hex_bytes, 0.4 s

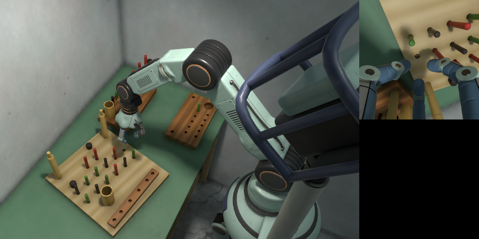R -125 1068 743, -8 99 -10, -99 -9 -9, 28, tips 0 -22 147, 19 11 147, -19 11 146. Camera 1207, 6 78 62, 100 -7 0

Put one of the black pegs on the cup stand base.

A2FB579697E2827892CCB800800800800800800800800800
